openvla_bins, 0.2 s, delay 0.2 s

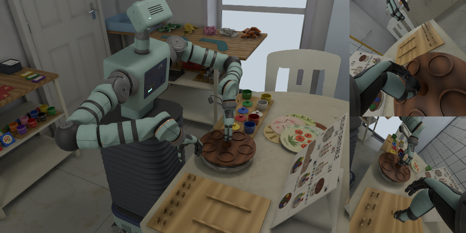R 53 141 1078, 7 84 53, 86 -32 40, 52, tips 13 7 105, 20 72 105, 5 72 105. L 227 81 1297, 8 84 54, 2 -54 84, 24, tips 12 -21 104, 21 -59 105, 5 -58 105. Base. Camera 1637, -7 -84 -53

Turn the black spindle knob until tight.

128 128 128 128 128 128 164 128 128 128 128 128 128 128 128 128 128 128 128 133 197 171 30 128 128 128 128 128 128 128 128 128 128 128 128
